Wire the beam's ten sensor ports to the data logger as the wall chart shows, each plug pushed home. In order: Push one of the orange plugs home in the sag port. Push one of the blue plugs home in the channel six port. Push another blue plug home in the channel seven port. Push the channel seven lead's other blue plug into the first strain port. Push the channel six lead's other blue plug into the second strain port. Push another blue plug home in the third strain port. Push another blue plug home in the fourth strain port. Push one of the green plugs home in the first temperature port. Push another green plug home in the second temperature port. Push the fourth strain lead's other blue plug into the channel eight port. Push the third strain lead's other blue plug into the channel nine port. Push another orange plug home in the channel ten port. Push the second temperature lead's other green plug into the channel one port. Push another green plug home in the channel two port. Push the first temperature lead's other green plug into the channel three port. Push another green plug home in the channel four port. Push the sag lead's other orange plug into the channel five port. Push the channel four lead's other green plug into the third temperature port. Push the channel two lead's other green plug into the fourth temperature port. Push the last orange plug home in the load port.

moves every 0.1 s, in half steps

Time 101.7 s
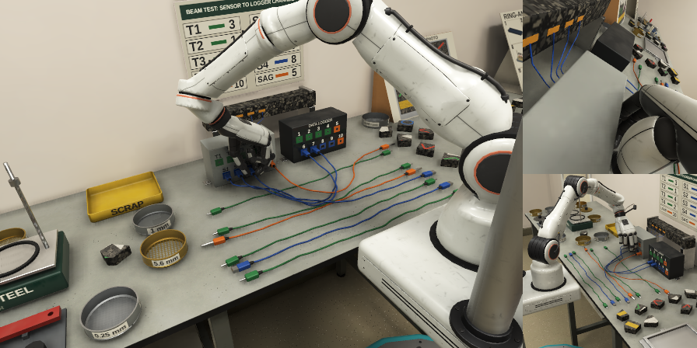C529 R481624479497600504593501536009t523552675i534584678m509582677r486558587l470557579e534514412

Rt501521493i498488496m499491496r500501496l500501497
R500496500t502523491i497487495m499490495r500501496l500501497
R494494501t502524491i497486496m499490496r500501496l500501497
R491492504m500490496r500501496l500501497
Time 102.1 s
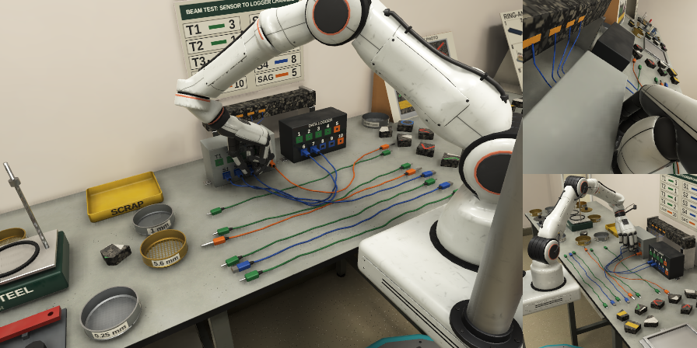C529 R481624479498600503593501536007t522555675i533585678m508581676r486559582l469558575e534515412

R492494510502500500500i498485495l500501497
R491496516t502524491i498483494m500489495r499502498
R490496521
R490496521
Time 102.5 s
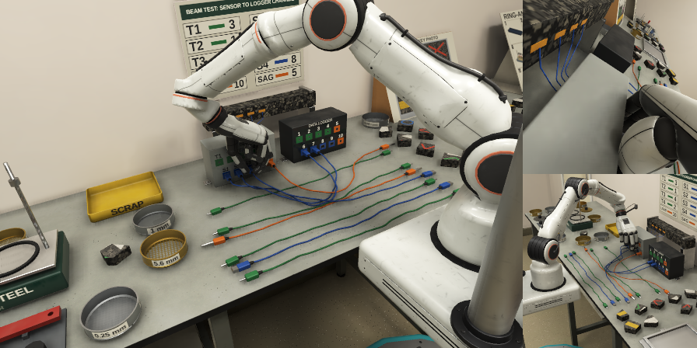C529 R480624480499600503594500535006t522555675i534585678m508581676r485560580l469559573e532517413

hold
hold
R497496507t503523491m500488495r500501499
R500498502t502516494i498488496m500492497r500499502l501499502
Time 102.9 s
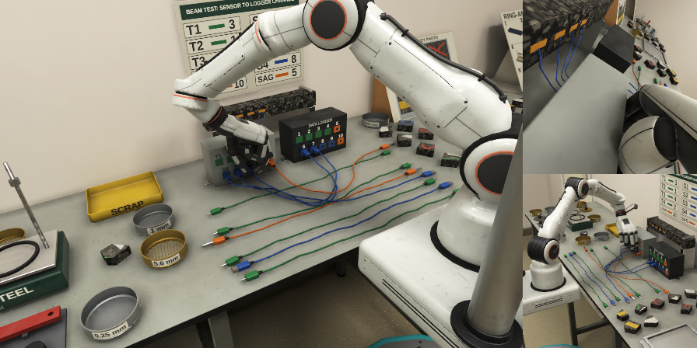C529 R480624480498600504594500535007t522555675i534585678m509582677r485561580l469559573e533517413

R502498502t500502499i499496499m500499500r501496505l501497508
R502498502t499492501i500501499m500504501r500497511l501498506
Rt499491502i500502500m500505502r500499510l501498508
R502496502t499491502m501506502r500500506l501499506
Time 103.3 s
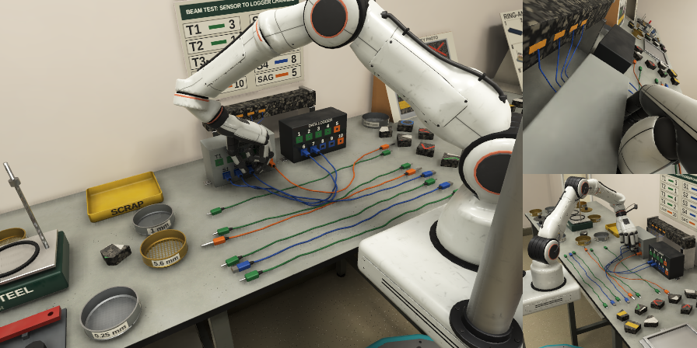C529 R480624481498600504593500536013t521552675i534586678m509586678r486557592l470556582e533516412

R502490500t500491502r500500503l501499503
R503482497t500491502i500501500m500500499l500500501
R504464489500496502500t500491502r500500501
R505450476500490502500
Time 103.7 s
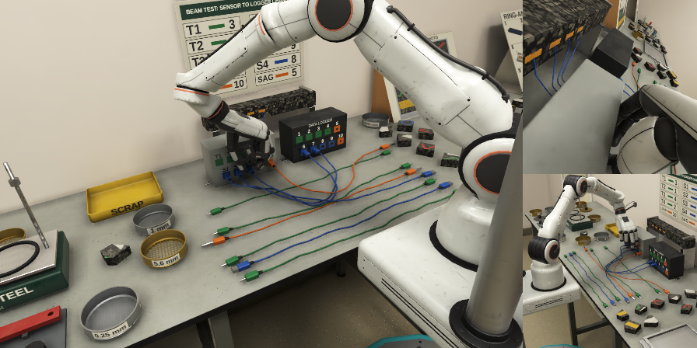C529 R481619479497600504592501538023t521543677i534587678m509587678r486557593l470555584e535514411

R507460456500480500500t500497500
R508480441500470498500t500503499i500499500
R507494435500464498500t500504499
R507498435500462500500
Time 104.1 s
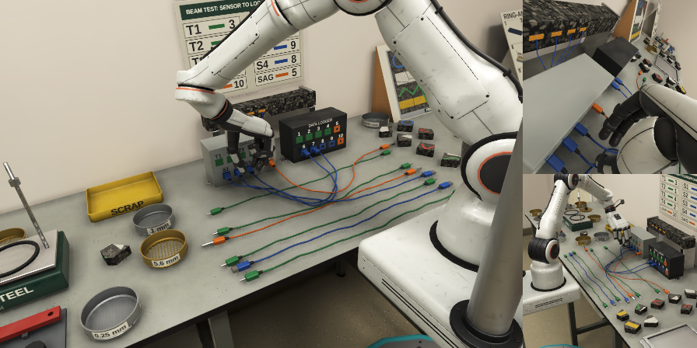C529 R482615466497600504581500559021t521545677i534586678m509587678r486557594l470555584e541503402

R505498436500464500500t500502500
R505498438500464500500
R505498438500462498500
R507498435500462498500
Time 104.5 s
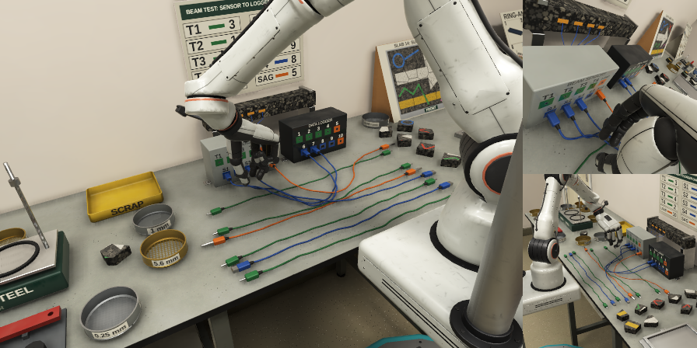C529 R482615452497600503561500580019t521546677i534586678m509587678r486557594l470555584e549495392

R505498438498464500500
R505498438498464500500
R505498438498464500500
R505498436500464500500
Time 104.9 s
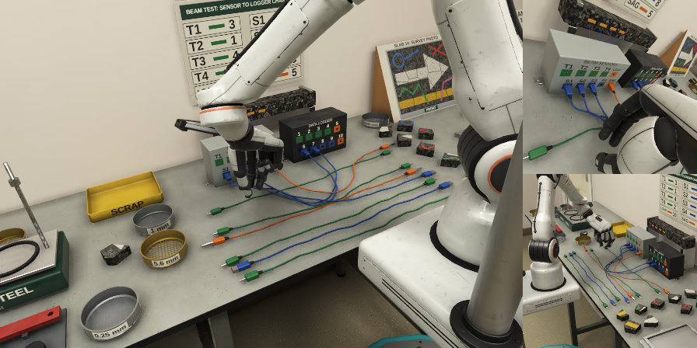C529 R483615439496600502536500593019t521546677i534586678m509587678r486557594l470555584e558490385

R505498438500464500500
R503498438498462500500
R504500440498462500500
R506500440498464500500
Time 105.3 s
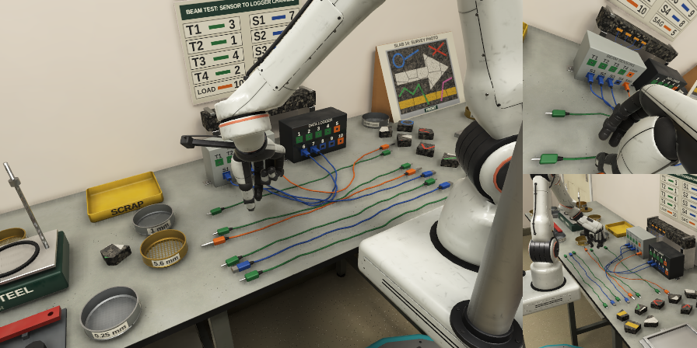C529 R484615425496600501508499600019t521546677i534586678m509587678r486557594l470555584e567486380

R505500438498464500500
R503502438498462500500
R503504438498462500500
R504504440498464500500
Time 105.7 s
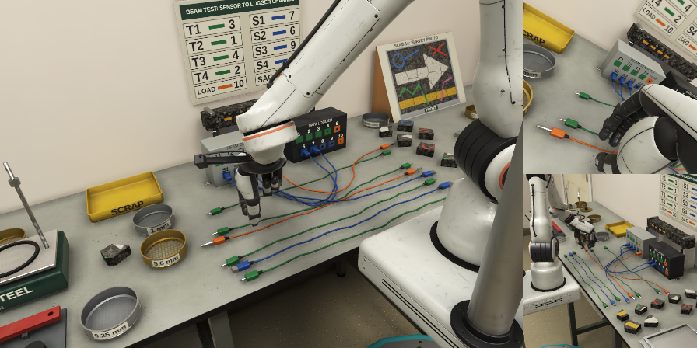C529 R485616411496600500479499598019t521546677i534586678m509587678r486557594l470555584e576484377

R504504440498464500500
R505504446498466498500
R503504458498474498500
R502502471498482500500
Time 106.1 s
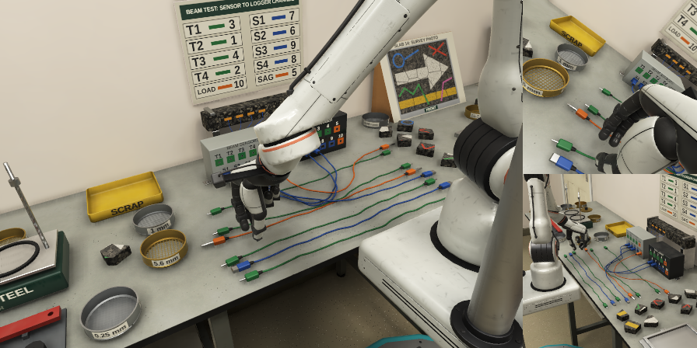C529 R485617400497600499458499591019t521546677i534586678m509587678r486557594l470555584e581483375

R501502485
hold
R502498502498500500500
R502498502
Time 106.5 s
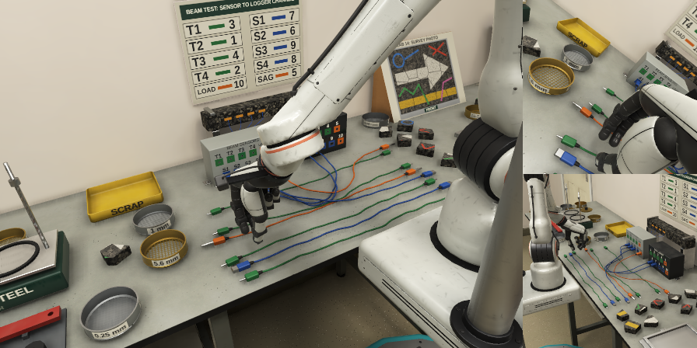C529 R485617398497600499456500590019t521546677i534586678m509587678r486557594l470555584e582483375

R502500500
R504512489
R510524479
R513532473
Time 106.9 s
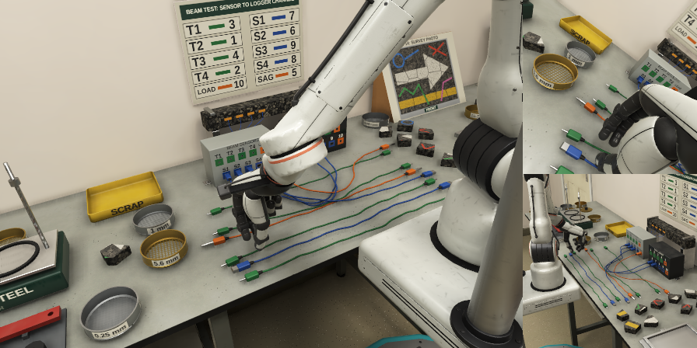C529 R486621395497600499456500590019t521546677i534586678m509587678r486557594l470555584e581483375

R512534471
R510532479
R506526491
R495520495
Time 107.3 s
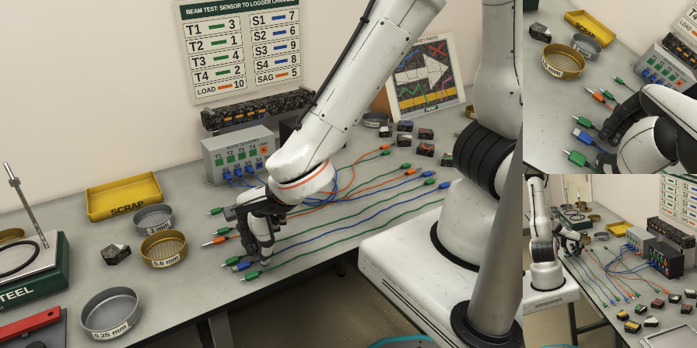C529 R488628391497600499456500590019t521546677i534586678m509587678r486557594l470555584e575484374

R487514495
R478504492
R473498489
R475498489
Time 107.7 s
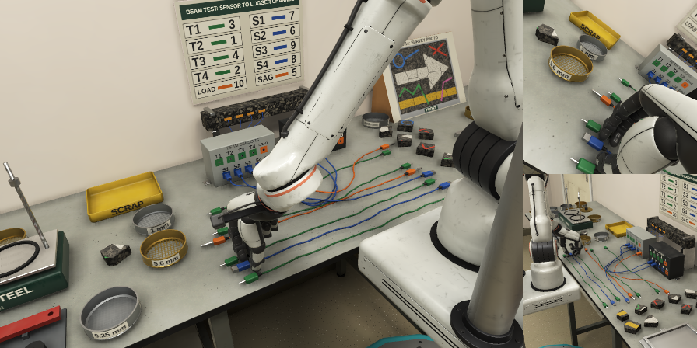C529 R482629389497600498456500590019t521546677i534586678m509587678r486557594l470555584e570485373

R479500490
R486502493
R493504497
hold
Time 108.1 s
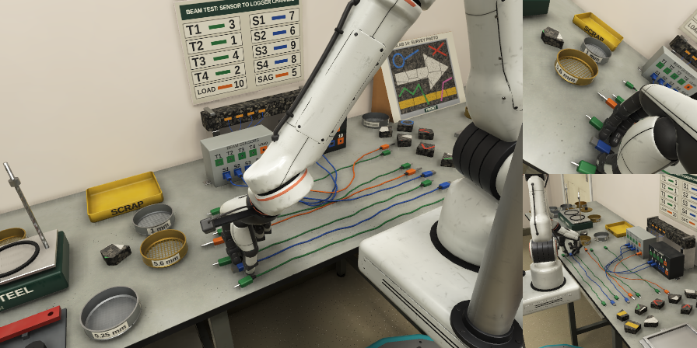C529 R480629388497600498456500590019t520546677i534586678m509587678r486557594l470555584e567486372

hold
Rt501503500i500497500m500498500
Rt501505500i500495500m500496500
Rt501506500i500494500m500496500
Rt501507500i500494500m500496501
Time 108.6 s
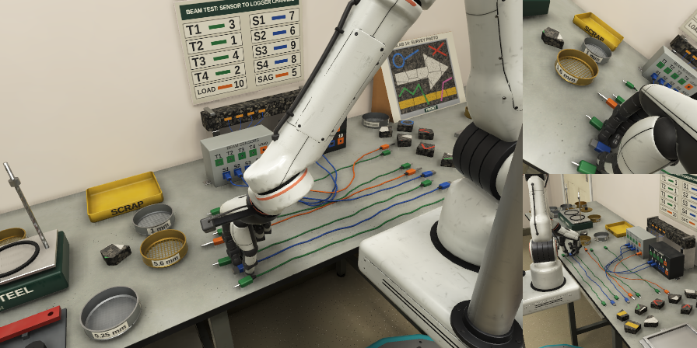C529 R480629387497600498456501590013t520548677i534582678m509583678r486557594l470555584e567486372

Rt501502499i500499499m500495500
R502504502t502508498i499497499m500498499
Rt503520493i498492497m499494496r500501497l501501497
Rt504530489i497486495m499490494r500500496l501501496
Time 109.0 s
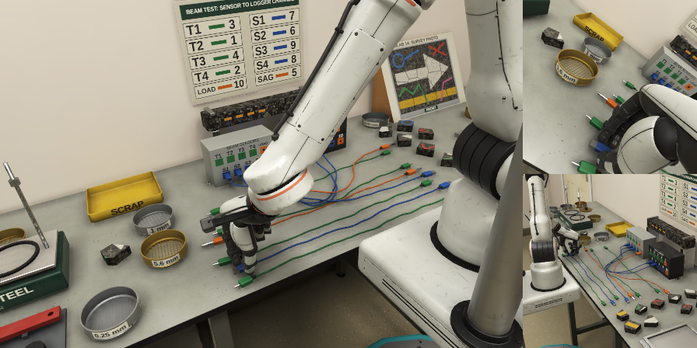C529 R480629387497600498456501590010t520550677i534580678m509582678r486557593l470556583e567486372

Rt504532488i497485494m499487494r500500496
R502498502t504530489r500500496l501501496
R502492502r500500496
R503478503500502500500r500501496l501501497
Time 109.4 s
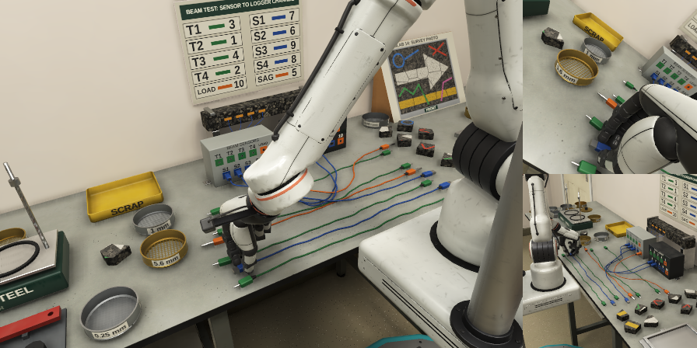C529 R480629387497600498456500590009t520551676i534580678m508582678r486557587l470557578e567486372

R504466507500504500500r500501496l500501497
R508460527500516500500
R512456547500526500500r499501496l500501497
R514462558500532500500
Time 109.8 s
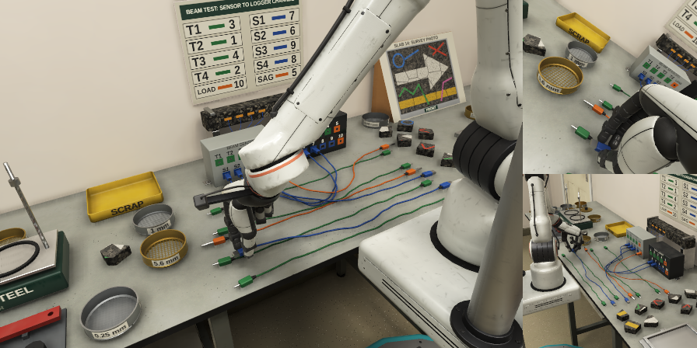C529 R481621393497600498466500594009t520551676i534580678m508582678r486558583l470558575e573484374

R513472563500536500500r499501497l500501498
R514482565502538500500
R514486565502536500500m500487493r500502499
R514490567502536500500
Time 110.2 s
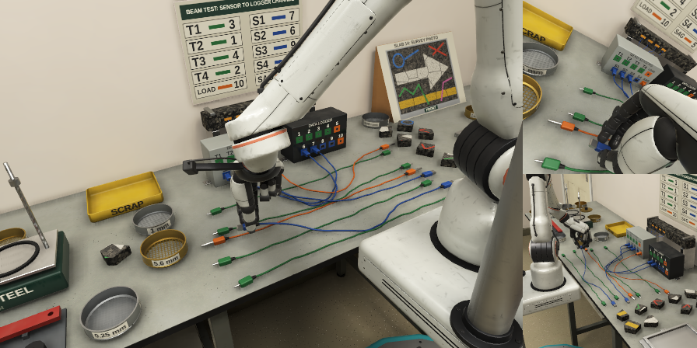C529 R483616407496600499493501600009t520551676i534580678m509582677r486559580l469559573e573484376

R515494568502536500500
R514496567502536500500
R515498568502538498500
R515498568502536500500
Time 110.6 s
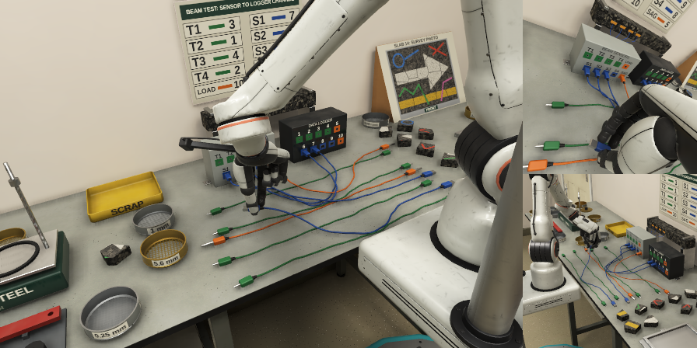C529 R486615422496600500521501598009t520551677i534580678m510582677r486560580l469559573e567486379

R514500567502536500500
R516500568502536500500
R515500568502536500500
R515498568502536500500
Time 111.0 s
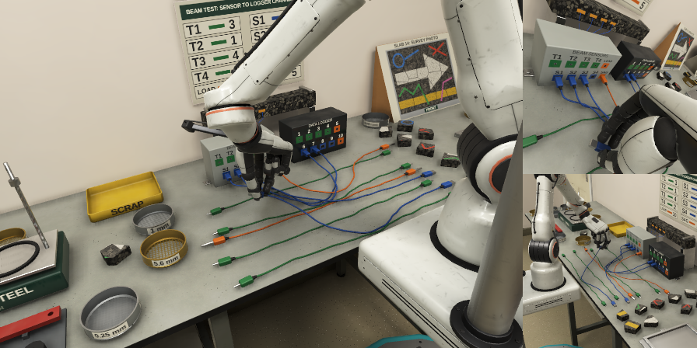C529 R489615437496600501546501589009t520551677i534580678m510582677r486560580l469559573e561488384

R515498568502536500500
R515500568502536500500
R514502567502536500500
R514502567502536500500
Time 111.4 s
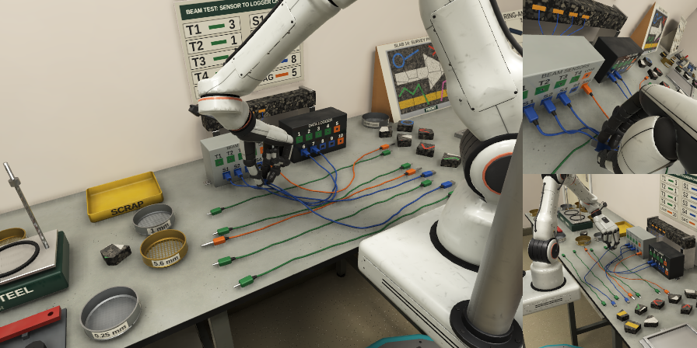C529 R491615452497600502569501572009t520551677i534580678m510582677r486560580l469559573e554493392

R514500567502536500500
R514502567502536500500
R514506565500534500500
R511514559500528500500
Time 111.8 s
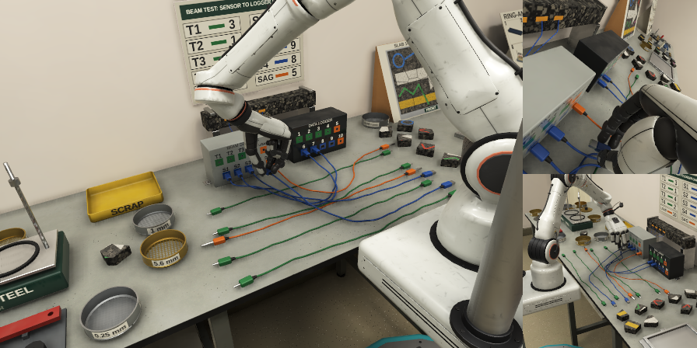C529 R494616467498600503586501551009t520551677i534580678m510582677r486560580l469559573e547499401

R505522550502520500500
R499528535502512500500
R497528523
R498516511
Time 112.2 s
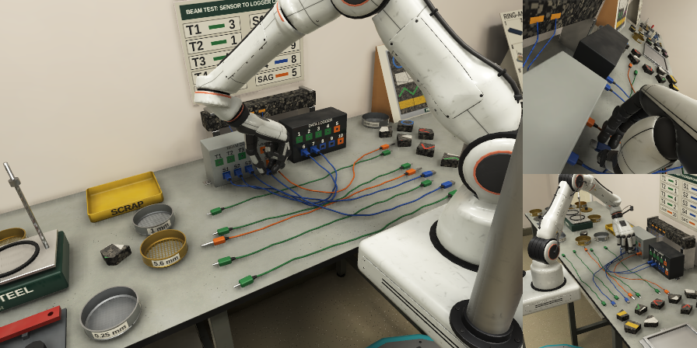C529 R493622476499600503591500542009t520551677i534580678m510582677r486560580l469559573e542505408

R502504502
hold
hold
R495498513500510502500
